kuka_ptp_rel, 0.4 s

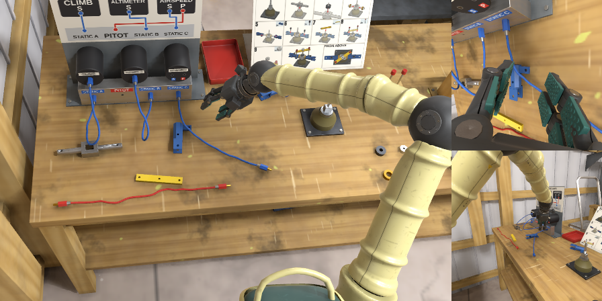R joints 152 32 16 105 -18 -31 50, 792 -240 138, 36 40 -84, -57 -62 -54, 47. Torso joints 435. Camera 22 214 1354, 43 -29 -85, -43 -90 9

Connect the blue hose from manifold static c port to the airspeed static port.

PTP_REL {A1 7.52, A2 -16.10, A3 -12.69, A4 9.56, A5 7.64, A6 10.56, A7 20.49}
